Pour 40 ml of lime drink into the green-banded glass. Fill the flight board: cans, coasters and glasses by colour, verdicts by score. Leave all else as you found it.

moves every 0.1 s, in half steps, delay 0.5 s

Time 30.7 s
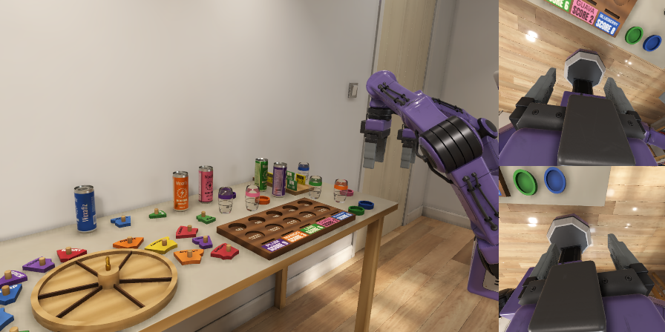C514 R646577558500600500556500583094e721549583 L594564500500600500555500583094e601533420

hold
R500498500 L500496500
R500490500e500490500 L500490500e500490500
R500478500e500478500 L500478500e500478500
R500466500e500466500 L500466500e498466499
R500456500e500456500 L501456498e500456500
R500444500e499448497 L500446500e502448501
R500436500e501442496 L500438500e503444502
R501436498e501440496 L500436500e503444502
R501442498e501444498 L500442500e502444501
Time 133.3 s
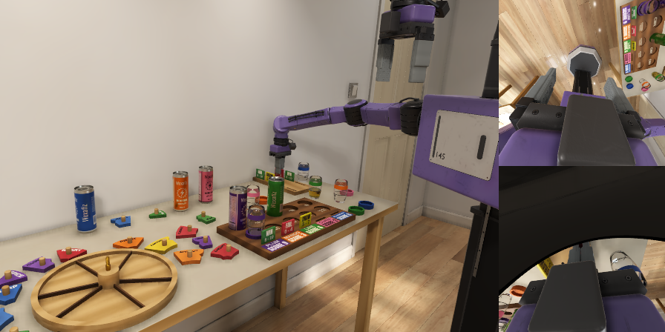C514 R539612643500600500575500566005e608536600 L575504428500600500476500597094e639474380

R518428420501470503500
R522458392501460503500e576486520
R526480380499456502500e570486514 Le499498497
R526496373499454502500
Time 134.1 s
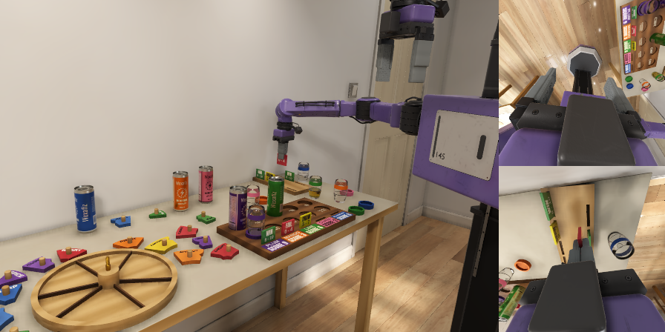C514 R541592632498600501565501576005e621532604 L575504428500600500475500597094e639474380

R525504370499452502500
R525506370499452502500
R527506371498452503500
R525506370498452503500
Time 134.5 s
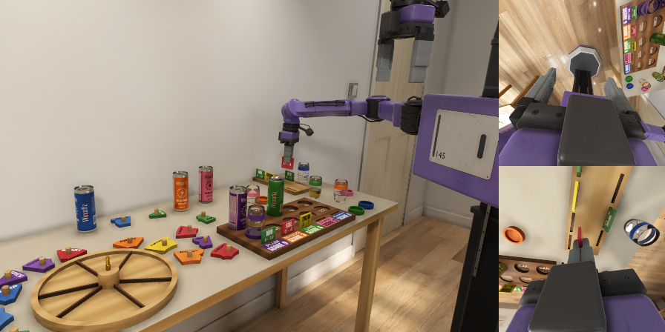C514 R545592611497600501543501591005e630530606 L575504428500600500475500597094e639474379

R527504371499452502500
R525504370499452502500
R525504370499452502500
R525504370499452502500
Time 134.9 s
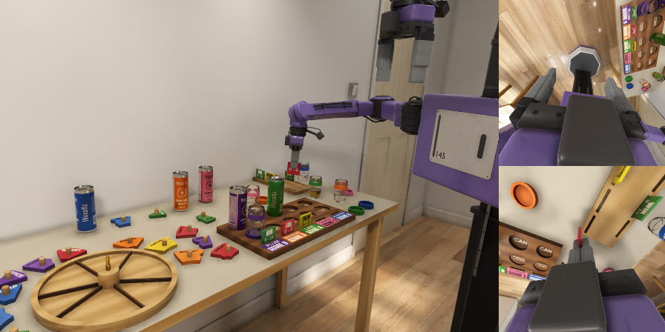C514 R549592590495600500516501599005e634530606 L575504428500600500475500597094e639474379

R526504373499452502500
R526502373498452503500
R526502373498454503500
R526504373498454503500
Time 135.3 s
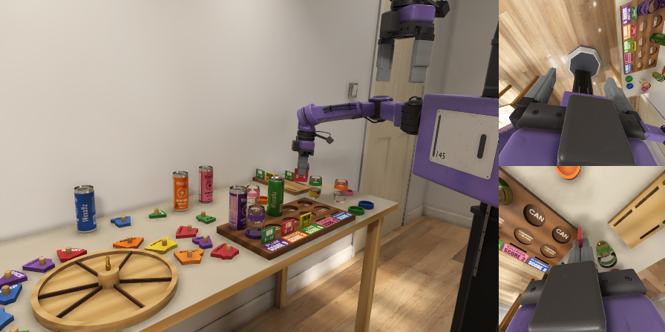C514 R553593568494600498489501599005e632531606 L575504428500600500475500597094e639474379

R526508375501454503500
R523526388501458503500
R518546409499466502500e425520464
R513562441499478502500e449522475
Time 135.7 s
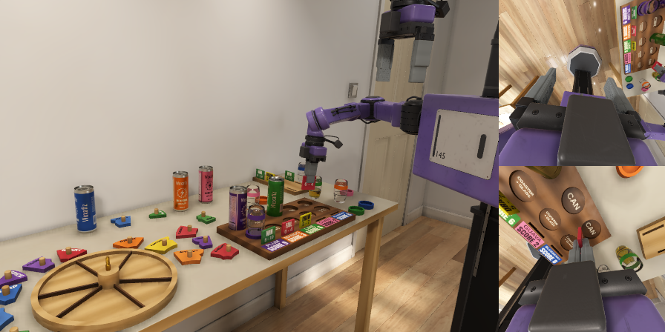C514 R557594546493600496461501592005e623531605 L575504428500600500475500597094e639474379

R507564468e471524483
R502548489499496502500
hold
hold
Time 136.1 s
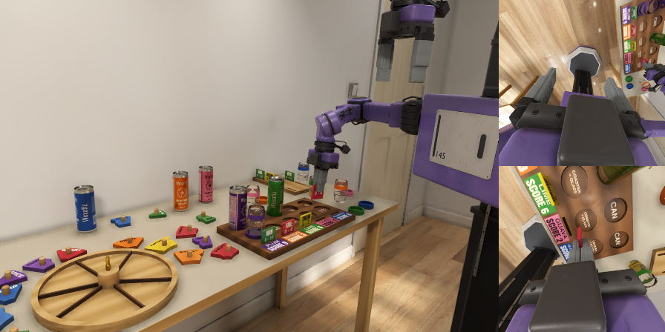C514 R561595525492600494438500579005e608533600 L575504428500600500475500597094e639473379

hold
hold
hold
R500504500
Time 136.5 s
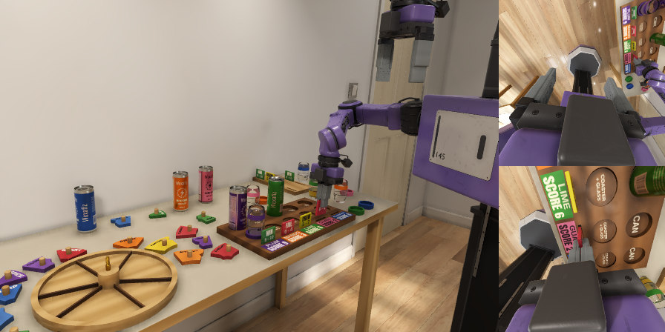C514 R563605518493600493431500572005e601536597 L575504428500600500475500597094e639474380

R500506500498500499500
R500512500
R500512500
R503512502
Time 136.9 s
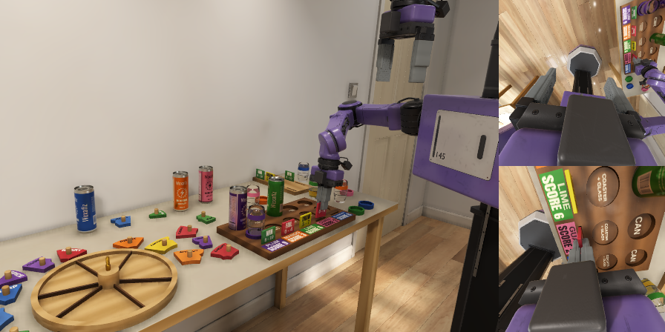C514 R563606518492599493431500572005e601536597 L575504428500600500476500597094e639474380

R505508503501500498500
R503508502507500493500
R498512499513500487500
R496514495513500487500
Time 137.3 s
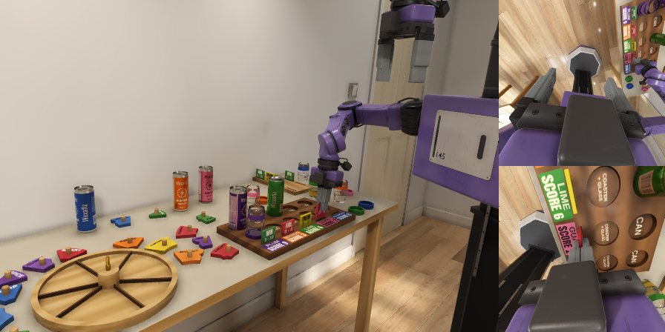C514 R563607518493599493431500572005e601537597 L575504428500600500475500597094e639474380

R498516496508500491500
hold
R500504500501500498500
hold
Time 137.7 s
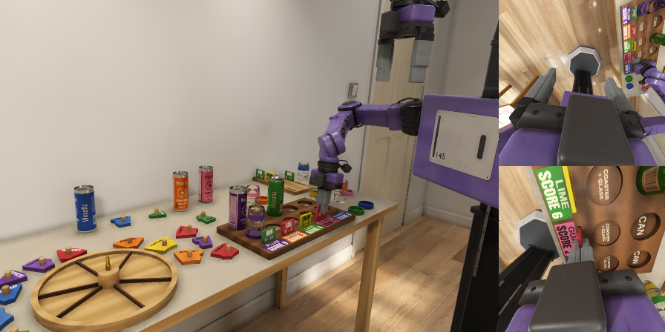C514 R563609518494600493431501572005e601537596 L575504428500600500475500597094e639474380

hold
hold
R500500500500500500510
hold
